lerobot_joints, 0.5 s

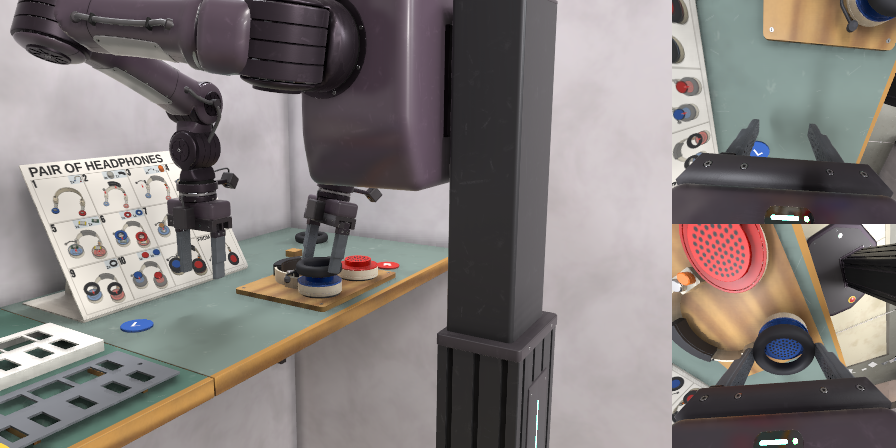R joints 85 62 -111 140 -60 -23 94, 290 -142 71, 10 22 -97, -92 39 0, 86. L joints 99 21 -114 108 -68 2 -95, 405 53 87, 0 0 -100, -100 1 0, 70. Torso joints 788. Base. Camera -394 803 375, 55 -81 -20, -83 -56 -1
{"right_j1.pos": 85.3, "right_j2.pos": 61.7, "right_j3.pos": -111.1, "right_j4.pos": 140.3, "right_j5.pos": -60.1, "right_j6.pos": -22.7, "right_j7.pos": 93.6, "right_grip.pos": 78, "left_j1.pos": 99.2, "left_j2.pos": 21.1, "left_j3.pos": -113.6, "left_j4.pos": 108.0, "left_j5.pos": -67.9, "left_j6.pos": 1.9, "left_j7.pos": -94.9, "left_grip.pos": 63, "t1.pos": 788.3, "forward.pos": 0.0, "left.pos": 0.0, "turn_left.pos": 0.0}

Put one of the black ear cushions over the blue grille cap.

{"right_j1.pos": 82.4, "right_j2.pos": 61.3, "right_j3.pos": -112.5, "right_j4.pos": 137.9, "right_j5.pos": -57.0, "right_j6.pos": -25.1, "right_j7.pos": 90.1, "right_grip.pos": 70, "left_j1.pos": 99.2, "left_j2.pos": 21.1, "left_j3.pos": -113.6, "left_j4.pos": 107.9, "left_j5.pos": -67.9, "left_j6.pos": 2.0, "left_j7.pos": -95.0, "left_grip.pos": 63, "t1.pos": 788.3, "forward.pos": 0.1, "left.pos": 0.0, "turn_left.pos": 0.0}
